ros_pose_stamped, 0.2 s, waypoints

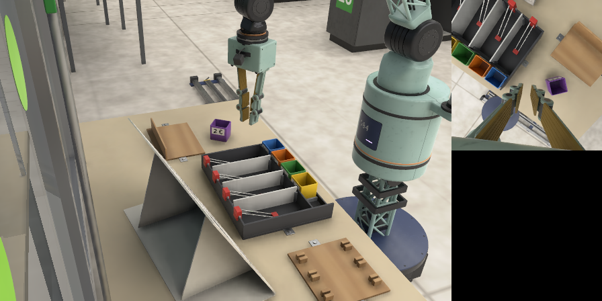R 652 50 119, 0 1 -100, 48 -88 -1, 24. Camera 1158 1164 754, -30 -79 -53, -94 35 1
pose: {position: {x: 0.6524, y: 0.0497, z: 0.1186}, orientation: {x: -0.968, y: -0.249, z: 0.000, w: 0.006}}
gripper: {position: 0.0240}

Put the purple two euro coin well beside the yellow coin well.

pose: {position: {x: 0.6654, y: 0.0261, z: 0.1186}, orientation: {x: -0.944, y: -0.329, z: 0.001, w: 0.000}}
